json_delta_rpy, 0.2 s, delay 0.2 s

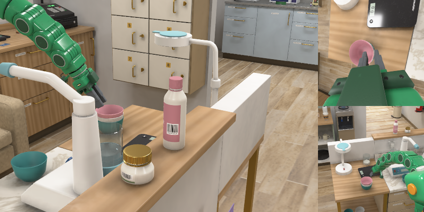R 744 192 145, 42 31 -85, 30 -93 -19, 22. Camera 1594 -903 663, -45 82 -36, 87 49 1

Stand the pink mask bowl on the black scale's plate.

{"arm": {"position": {"x": 5.0, "y": 3.1, "z": -13.6}}}
